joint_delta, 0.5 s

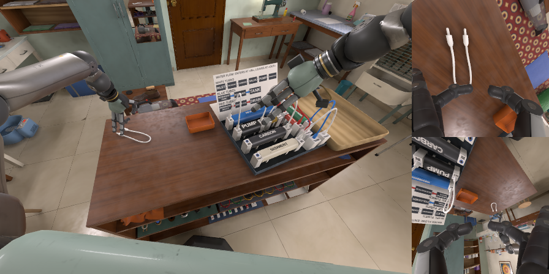R joints 119 58 -99 112 -59 27 5, 540 -143 1179, 20 58 -79, -90 42 7, 24, tips 0 -22 129, 23 103 129, 0 20 131, -23 102 130. L joints 96 52 -105 66 -67 8 -92, 663 441 939, 22 -8 -97, 92 -32 24, 24, tips 0 22 129, 23 -102 130, 0 -20 131, -23 -101 131. Torso joints 752. Base. Head 6 50. Camera 131 8 1473, 63 6 -77, 10 -100 0

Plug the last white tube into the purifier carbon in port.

R500500500500500500501501t500500500i500499501m500500500r500500501 L453352449338426547493499t500500500i500498499m500500499r500497497
